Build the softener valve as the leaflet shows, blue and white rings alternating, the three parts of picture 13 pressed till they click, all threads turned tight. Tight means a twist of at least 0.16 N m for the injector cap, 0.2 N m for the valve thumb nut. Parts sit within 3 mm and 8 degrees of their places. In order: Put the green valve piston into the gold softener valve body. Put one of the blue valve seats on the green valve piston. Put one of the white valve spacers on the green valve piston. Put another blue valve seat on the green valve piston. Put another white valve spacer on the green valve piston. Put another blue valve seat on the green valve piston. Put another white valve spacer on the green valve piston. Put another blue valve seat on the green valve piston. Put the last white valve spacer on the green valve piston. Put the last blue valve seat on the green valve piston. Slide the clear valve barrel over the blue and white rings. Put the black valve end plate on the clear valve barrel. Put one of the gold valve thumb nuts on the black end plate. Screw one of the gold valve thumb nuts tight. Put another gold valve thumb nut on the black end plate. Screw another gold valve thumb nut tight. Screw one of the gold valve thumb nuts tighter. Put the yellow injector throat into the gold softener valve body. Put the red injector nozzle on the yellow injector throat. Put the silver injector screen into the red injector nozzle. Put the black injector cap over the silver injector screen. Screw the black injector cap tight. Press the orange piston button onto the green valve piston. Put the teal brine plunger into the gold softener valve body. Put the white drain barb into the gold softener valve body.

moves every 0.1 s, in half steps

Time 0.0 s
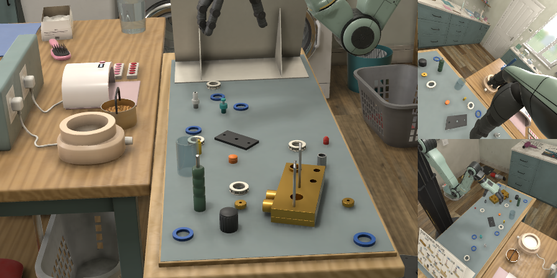C526 R511617649500600500405500470115t519487648i527625649m505626650r484626645e587630669

hold
R494500515500498500500
R484500541501492502500
R475502568503488505500
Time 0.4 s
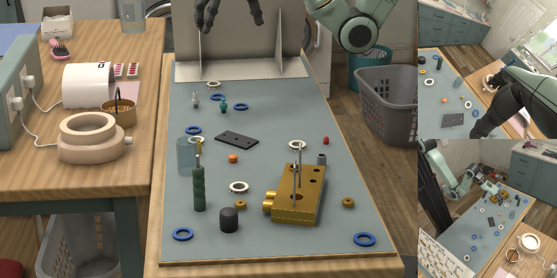C526 R508617655499600501406499466115t519487648i527625649m505626650r484626645e586630671

R469504583505486505500
R467504591505482503500
R466504595505480503500
R464504594507478504500
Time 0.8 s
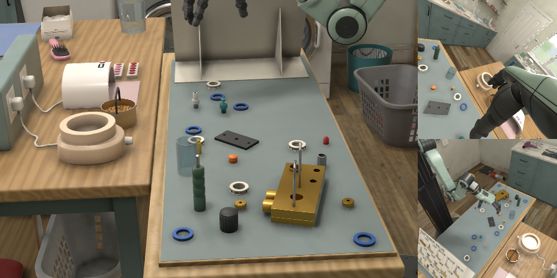C526 R501618676496600504412498452115t519487648i527625649m505626650r484626645e583628682

R467504593509476504500
R466502595510474502500
R466500595512474503500
R469498593512472503500
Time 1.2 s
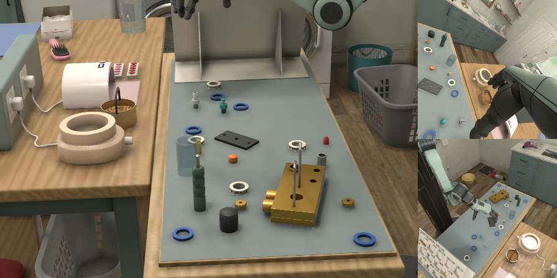C526 R493619697492599511424501435115t519487648i527625649m505626650r484626645e577622694

R471498594514470503500
R470496596514468503500
R473496594514468503500
R475494595516470504500
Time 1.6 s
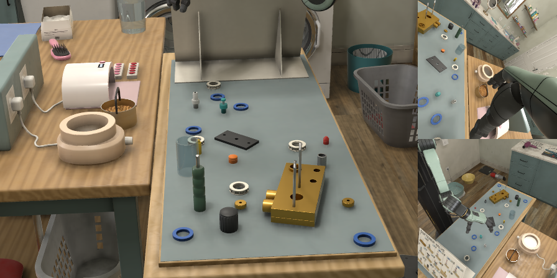C526 R487618719486597518443507418115t519487648i527625649m505626650r484626645e570612706

R477492595515472506500
R480490596513470507500
R486488598513470507500
R492484599513470507500
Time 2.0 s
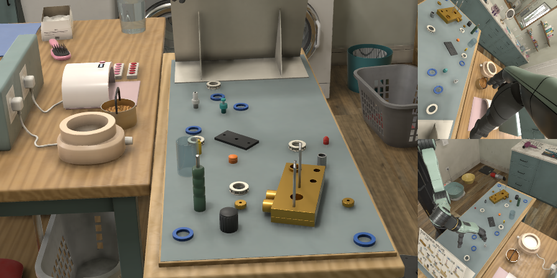C526 R482616741477595523463513408115t519487648i527625649m505626650r484626645e566600718

R496482600513470507500
R502482599511470507500
R509480599511468507500
R512478594509470506500
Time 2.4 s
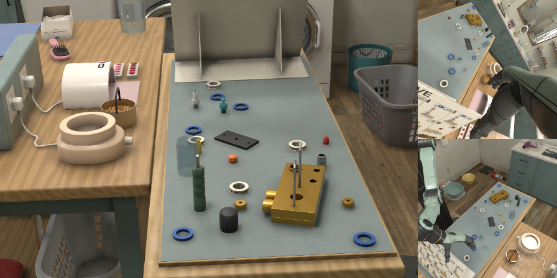C526 R483612761468592523483518403115t519487648i527625649m505626650r484626645e564586730

R514478586509472506500
R515482572507476504500
R512486559505480503500
R507490537505488503500
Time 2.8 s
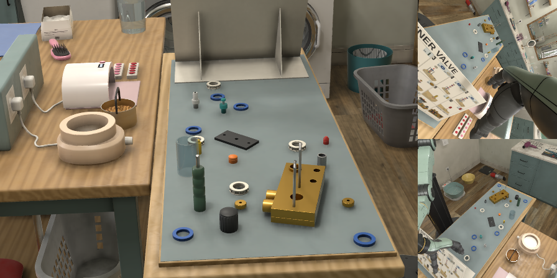C526 R486608779460589520502522403115t519487648i527625649m505626650r484626645e565570740

R503494513504496501500
hold
R499498498500500500500
hold
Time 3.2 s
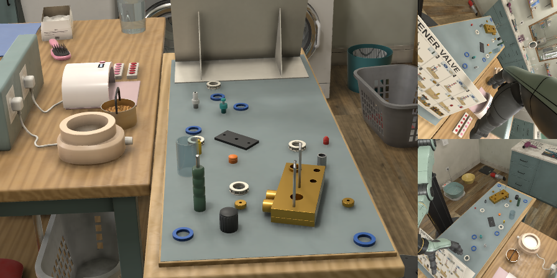C526 R486608779460589520503523403115t519487648i527625649m505626650r484626645e565568741

hold
hold
Ri501500500m501500500r500488501
Ri502500500m502500500r500451492
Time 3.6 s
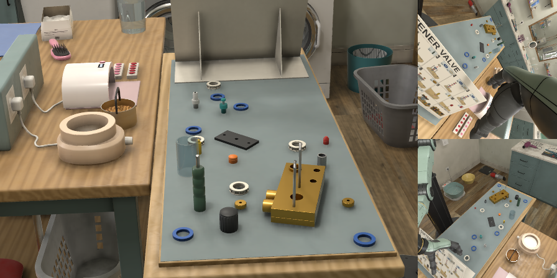C526 R486608780459589520503523403115t519487648i528625649m506626650r484617646e565568741

Ri503500500m502500500r501431465
Rm502500500r503443438
Rr502474447
hold
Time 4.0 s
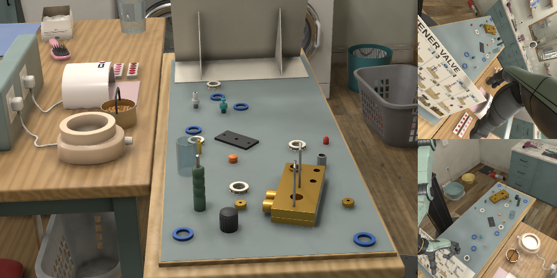C526 R486608780459589520503523403115t520487647i530625649m508626650r486548584e565568741

R500500500r501500492
Ri500499500
R498504481498506500500t500504501i500494501m500496500
R493512453497514497500t500507501i500491501m500493500
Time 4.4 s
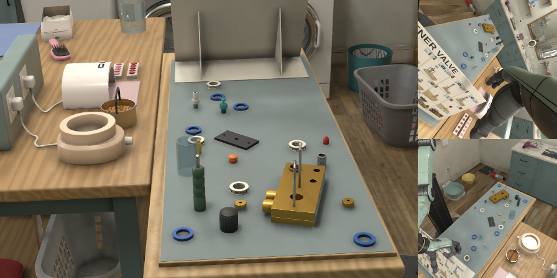C526 R485608777461590520499522402113t520489648i530620650m508623650r487548580e565570740

R487520427495522497500t500509501i500489500m500490500
R485522412493526496500t500510500i500490500m500490500
R487524404491526496500t500510500i500490500m500489500
R488526400491528496500t500510500i500490500m500489500
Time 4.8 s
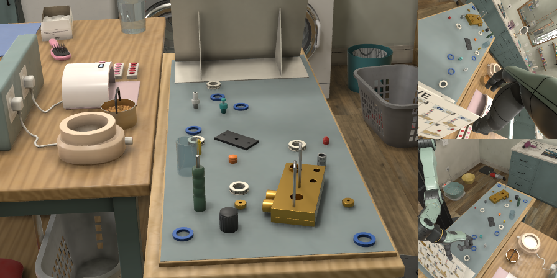C526 R482613757468592523481517403086t520502649i530606650m508610650r487548580e565587730

R490528399490528498500t500510500i500490500m500489500
R490526397492524498500t500511500i500496500m500490500
R492526397493522496500t500510500i500496500m500495500
R494524398493522496500t500503500i500496500m500495500
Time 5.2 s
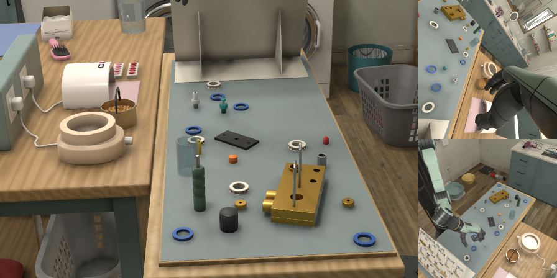C526 R481619734475594524462513408065t520515649i530598650m508599650r487548580e566602716

R494524398493520496500t500503500
R496524398493518494500t500507499i500497499m500495499r500500498
R501524397495516495500t499500500i501499500m500499500r499500500
R501524397495516495500t500499500
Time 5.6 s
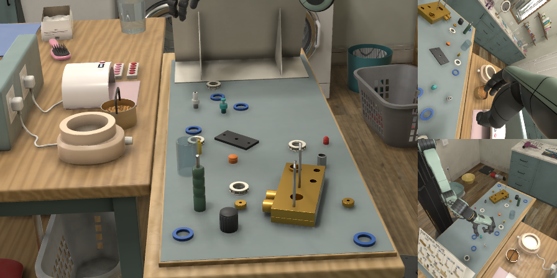C526 R480624714481595523451511413057t520519648i530595650m508595649r487548579e568611703

R501522397495516495500r500500501
R503522398495514495500
R503524398493514496500
R505522398493516496500
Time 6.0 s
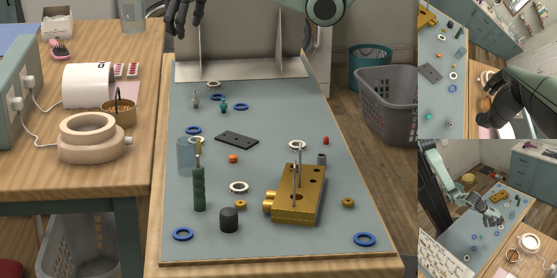C526 R481630688488597521440510421060t520516649i531595650m508595650r487548580e571618690

R505522398493518496500
R505522398493518496500
R505522398492518498500
R505522398492518498500
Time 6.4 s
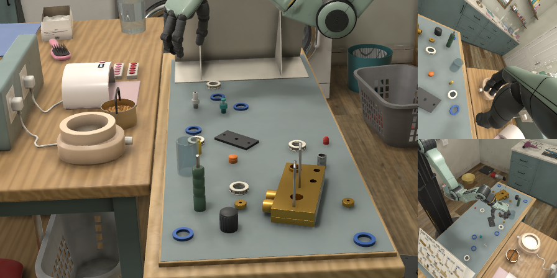C526 R482635665494598517429507430060t520516649i531595650m508595650r487548580e575622678

R506522399492520500500
R506522399492520500500
R506522399492518500500
R507522397492518500500
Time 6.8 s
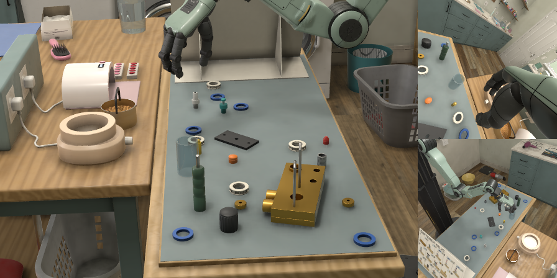C526 R483640642497599512419504441060t520516649i531595650m508595650r487548580e579625668

R508520399492520500500
R508520399492520500500
R508522399493518502500
R508522399493518502500
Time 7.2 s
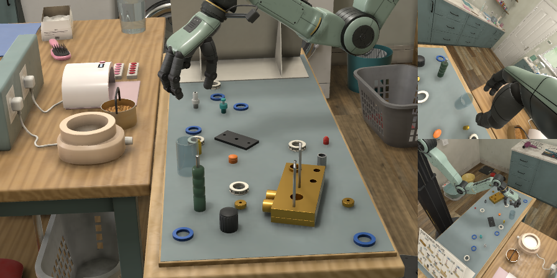C526 R485645618498600507411502454060t520516649i531595650m508595650r487548580e583626658

R509520397494518501500
R507520397494516501500
R506522399494516501500
R508522399496516501500
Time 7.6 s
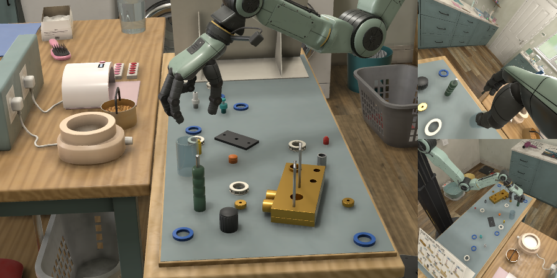C526 R487650595499600503406500466060t520516649i531595650m508595650r487548580e584625648

R507520403496516501500
R508522409496514499500
R507522423496512499500
R504524441496510501500
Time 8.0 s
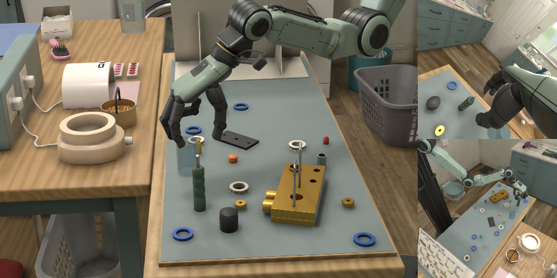C526 R488655576501600500403501477060t520516649i531595650m508595650r487548580e584620637

R503520464
R501508486
hold
R500498502500500500500
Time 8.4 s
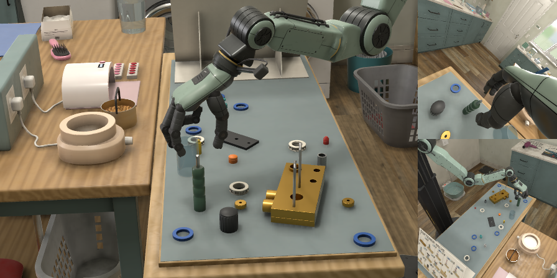C526 R489657573500600500402500478060t520516649i531595650m508595650r487548580e584619635

hold
R500500500
R501506496t500504500i500496500m500496500
R500516492t500505500i500495500m500495500
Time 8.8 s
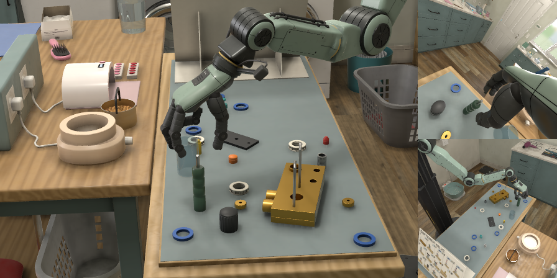C526 R489658572500600500402500478056t520518649i531593650m508593650r487548580e584619634

R500528490t500505500i500495500m500495500
R500540490t500504500i500494500m500495500
R500544492t500504500i500494500m500495500
R499542496t500504500i500494500m500495500
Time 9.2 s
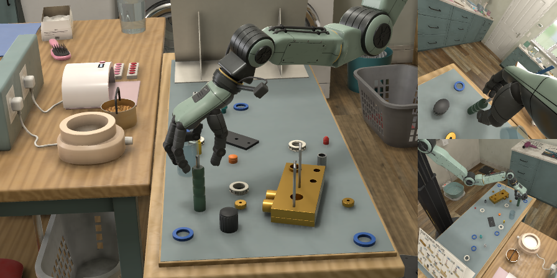C526 R488667570500600500402500478044t520524649i531586650m508587650r487548580e584619634

R500532500t500504500i500494500m500495500
R502522500t499504500i500494500m500495500
R500512500t499504500i500494500m500495500
Rt500504500i500494500m500495500
